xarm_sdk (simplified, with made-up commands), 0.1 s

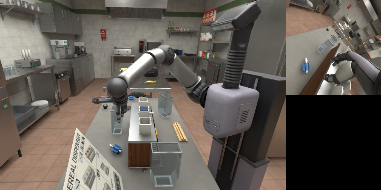R 492 -178 227, -3 -3 -100, -40 -92 4, 36, tips 12 16 105, 20 64 105, 6 64 105, -8 34 56. Base. Camera 655 455 563, -37 -87 -33, -92 39 2
arm.set_servo_cartesian([492.3, -177.9, 226.7, 177.9, 1.1, -23.5])
arm.set_gripper_position(376)
arm.move_thumb(12.5, 15.5, 104.8)
arm.move_index(20.1, 63.6, 105.2)
arm.move_middle(5.6, 63.9, 105.1)
arm.move_ring(-8.2, 33.5, 55.6)
base.move(0.0, 0.0, 0.0)

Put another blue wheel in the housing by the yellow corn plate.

arm.set_servo_cartesian([494.7, -192.4, 188.9, 178.4, 1.0, -34.5])
arm.set_gripper_position(398)
arm.move_thumb(12.6, 14.3, 104.8)
arm.move_index(20.0, 64.7, 105.2)
arm.move_middle(5.6, 65.0, 105.1)
arm.move_ring(-8.2, 33.6, 55.7)
base.move(0.2, 0.0, 0.0)
